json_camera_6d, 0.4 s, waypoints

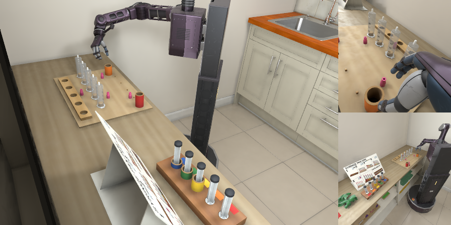R -371 -321 1583, 32 88 35, -47 47 -75, 52, tips 13 7 105, 20 72 106, 5 71 105, -8 34 55, -18 32 50. Base. Camera 765, 6 -82 -56
{"arm": {"position": [-0.371, -0.321, 1.583], "rotation": [0.822, -0.078, -0.564, -0.468, 0.471, -0.748], "gripper": 0.052, "thumb": [0.013, 0.007, 0.105], "index": [0.020, 0.072, 0.106], "middle": [0.005, 0.071, 0.105], "ring": [-0.008, 0.034, 0.055], "little": [-0.018, 0.032, 0.050]}, "base": [0.000, 0.000, 0.000]}

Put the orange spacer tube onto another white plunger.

{"arm": {"position": [-0.361, -0.304, 1.590], "rotation": [0.815, -0.073, -0.576, -0.481, 0.469, -0.740], "gripper": 0.042, "thumb": [0.013, 0.013, 0.105], "index": [0.020, 0.069, 0.106], "middle": [0.005, 0.069, 0.105], "ring": [-0.009, 0.034, 0.056], "little": [-0.018, 0.032, 0.050]}, "base": [0.000, -0.001, -0.001]}
